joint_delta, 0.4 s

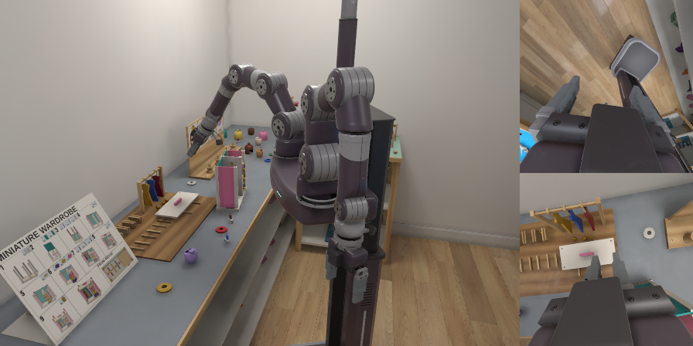R joints 57 36 35 69 59 21 -87, 417 -618 245, 50 -21 -84, -39 -92 1, 24. L joints 95 -5 60 121 1 4 -77, 44 374 208, 0 -1 -100, 33 -94 1, 94. Torso joints 853. Base. Camera 388 1180 867, -15 -91 -38, -99 16 -1

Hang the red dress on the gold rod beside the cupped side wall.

R434594640239739463343500 L500501484512499502500500 T496 B500500500
